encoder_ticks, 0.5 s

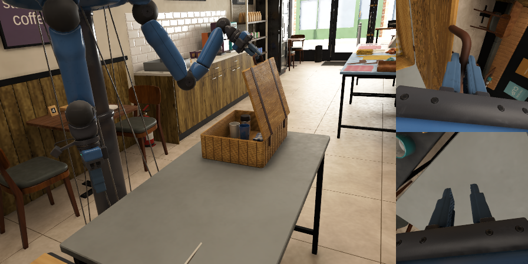R joints 39 -12 125 3 -105 -98, 316 -396 1011, 13 -5 -99, -85 50 -14, 29. L joints 49 20 125 36 -104 -116, 498 494 1277, 77 0 -64, 64 0 77, 12. Torso joints 841. Base. Camera 998 -923 1451, -49 80 -34, 87 50 -7
2497,1909,3470,2081,853,932,29,2600,2280,3472,2460,868,729,12,841,0,0,2048

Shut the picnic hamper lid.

2495,1909,3470,2080,853,933,29,2711,2169,3538,2546,880,651,8,841,0,0,2048
